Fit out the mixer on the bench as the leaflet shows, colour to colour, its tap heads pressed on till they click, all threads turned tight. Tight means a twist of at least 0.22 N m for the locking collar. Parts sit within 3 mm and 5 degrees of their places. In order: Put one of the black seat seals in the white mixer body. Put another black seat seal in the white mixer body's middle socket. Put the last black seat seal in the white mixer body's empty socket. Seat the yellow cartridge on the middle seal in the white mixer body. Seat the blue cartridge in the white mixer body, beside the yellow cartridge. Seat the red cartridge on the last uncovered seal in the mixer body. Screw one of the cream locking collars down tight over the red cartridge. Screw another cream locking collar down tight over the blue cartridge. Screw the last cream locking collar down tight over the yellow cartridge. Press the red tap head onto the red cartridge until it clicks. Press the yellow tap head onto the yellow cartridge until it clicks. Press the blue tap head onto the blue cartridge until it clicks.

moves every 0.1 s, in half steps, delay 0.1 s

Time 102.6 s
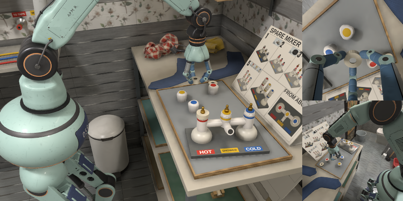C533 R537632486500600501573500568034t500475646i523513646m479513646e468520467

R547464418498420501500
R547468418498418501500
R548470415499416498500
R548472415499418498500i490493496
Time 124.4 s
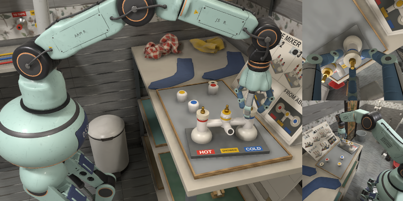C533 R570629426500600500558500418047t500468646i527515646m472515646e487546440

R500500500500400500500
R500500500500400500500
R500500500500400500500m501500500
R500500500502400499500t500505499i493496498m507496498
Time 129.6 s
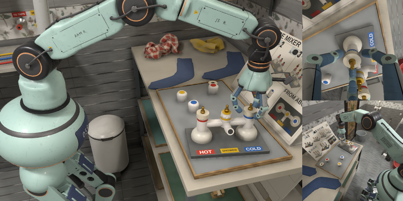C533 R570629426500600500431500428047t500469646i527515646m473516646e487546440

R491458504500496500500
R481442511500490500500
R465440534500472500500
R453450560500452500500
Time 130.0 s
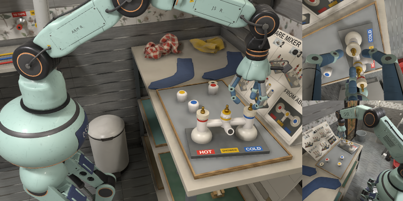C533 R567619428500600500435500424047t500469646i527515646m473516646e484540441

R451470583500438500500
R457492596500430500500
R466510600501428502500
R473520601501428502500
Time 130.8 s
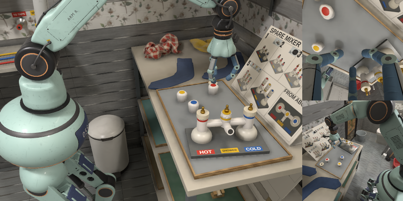C533 R553620469500600499532499405047t500469646i527515646m473516646e473524459

R494538600502432499500
R499542600502432499500
R502544598500434500500
R508546596500438500500
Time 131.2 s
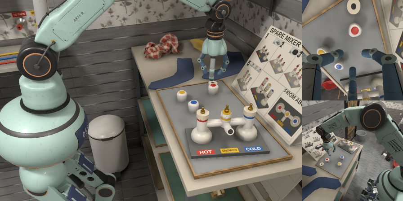C533 R552629490500600500574500433047t500469646i527515646m473516646e476529469

R514548595502438499500
R520548588502442499500
R525546572502454499500
R528542555502468499500
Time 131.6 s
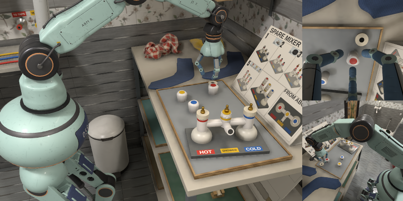C533 R555639510500600499596500472047t500469646i527515646m473516646e481541480

R522532532502482499500
R513522514502492499500
R506512504
R503506501
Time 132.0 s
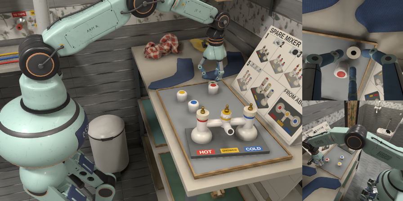C533 R560646516500600500599500484047t500469646i527515646m473516646e485553485

hold
hold
hold
R502512499
R502526499
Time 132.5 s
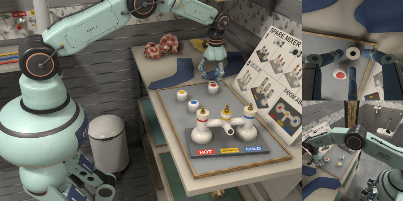C533 R560646516500600500599500484047t500469646i527515646m473516646e485553485

R502532499498500501500
R500530500
R498522501
R501514502
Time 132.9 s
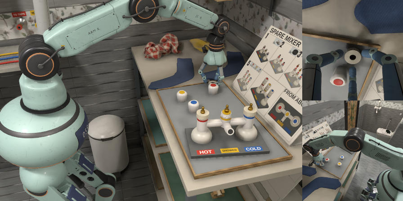C533 R560652516499600500599500484047t500469646i527515646m473516646e486557485

R500508500
R500504500
hold
Rt500504500i496498500m504498500
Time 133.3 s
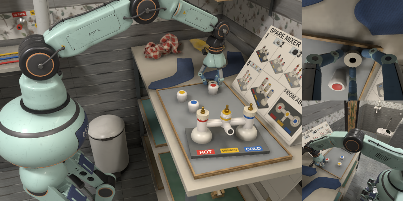C533 R560654516500600500599500484047t500469646i527515646m473516646e486559485

hold
Rm504498500
Rt500504500i496498500m504497500
Rt500504500i496498500m504497500
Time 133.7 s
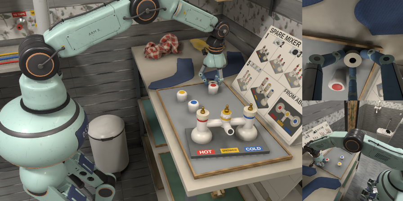C533 R560654516500600500599500484038t500473646i524513646m476514646e486559485

hold
Rt500501500i497498499m503498499
R500502500t500505498i492496497m508495497
Rt500509496i488493494m513493494
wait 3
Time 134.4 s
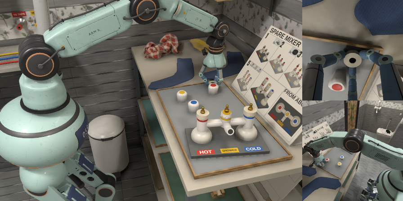C533 R560654516500600500599500484034t500475646i522512646m478513646e486559485

R500490500
R501476497500498500500m511494495
R499456485500486500500
R497442470500472500500
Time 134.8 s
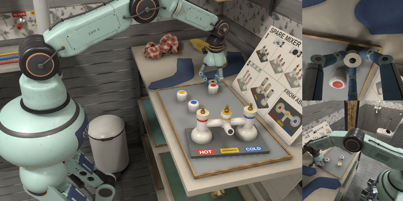C533 R560651516500600500599500486034t500475646i522512646m478513646e485555484

R494434445500452500500
R493436424500430500500
R492440409500418500500
R491446402500410500500
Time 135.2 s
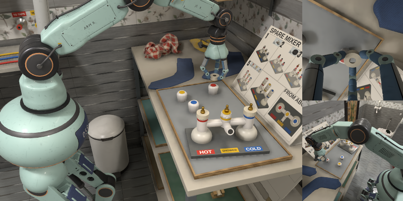C533 R559639505500600500598500520034t500475646i522512646m478513646e483544478

R491454400500408500500
R492456398500406500500
R492460398498406501500
R491464396498404501500
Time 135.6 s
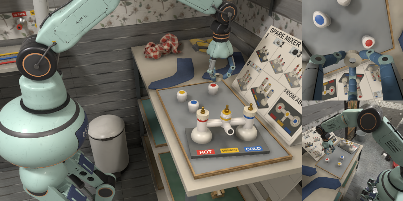C533 R557628483501600501563499577034t500475646i522512646m478513646e478532467

R490466394498402501500
R492468393500402500500
R490470394500402500500
R490472394498400501500
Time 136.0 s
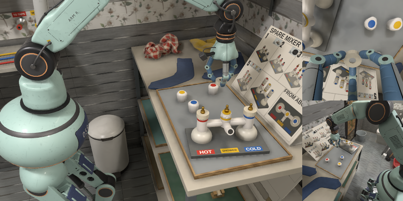C533 R554620460500600501496499600034t500475646i522512646m478513646e474525456

R492476393497400499500
R492482395499402498500
R491490407500414500500
R494500426500430500500
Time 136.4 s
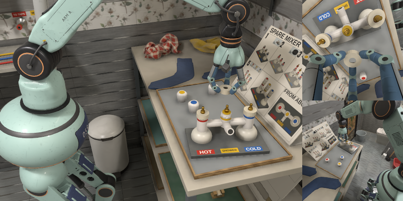C533 R552615437501600500429500571034t500475646i522512646m478513646e471522446

R496512453498456501500
R500518480497480499500
R500514496
R500506500500498500500
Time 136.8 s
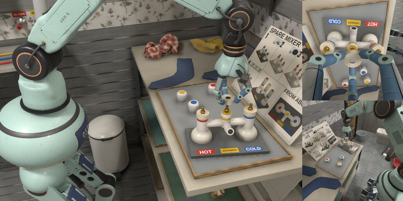C533 R551617426500600500409500541034t500475646i522512646m478513646e472523441

hold
Ri489495496
hold
hold
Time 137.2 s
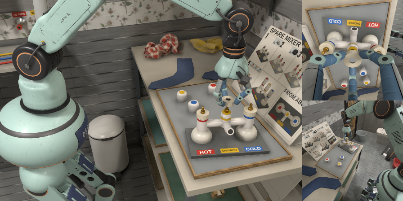C533 R551618426500600500409500541034t500475646i522512646m478513646e472523441

R499510498
R498518496
R499524498
R498528501
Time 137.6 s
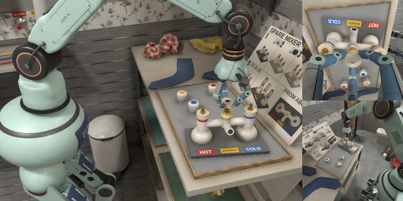C533 R551620425500600500409500541034t500475646i522512646m478513646e472524441

R500528500
R500526500
R500522500
R500516500
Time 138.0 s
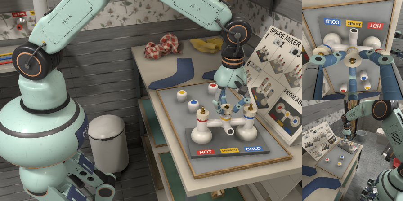C533 R551625425500600500409500541034t500475646i522512646m478513646e474526441

R500508500
hold
hold
R499502498500546500500t500513495i483491492m519490491
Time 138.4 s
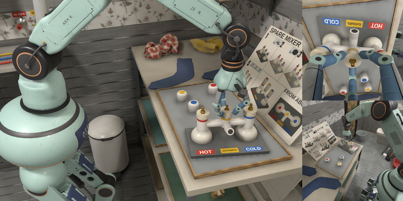C533 R551627425500600500409500541034t500475646i522512646m478513646e475526441

R497502499500592500500t500517493i478488489m524487488
R497504499500610500500i478488488m524487487
R500504500501612502500t500517492
R500502500501612502500
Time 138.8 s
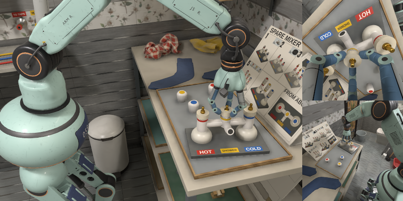C533 R551627425501600500451500587033t500476646i521512645m478513646e474526441

R499502498500612500500
R499502498500612500500
R500502500501612502500
R500502500501612502500
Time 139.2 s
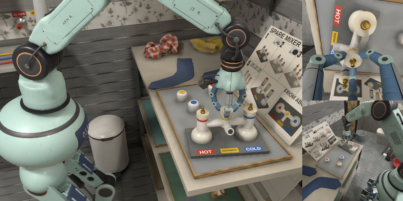C533 R551628425500600500542500591033t500476645i522512646m478513646e475526441

R500502500500612500500
R500502500500612500500t500516493i476489488
R500502500501610502500
R499502498501612502500
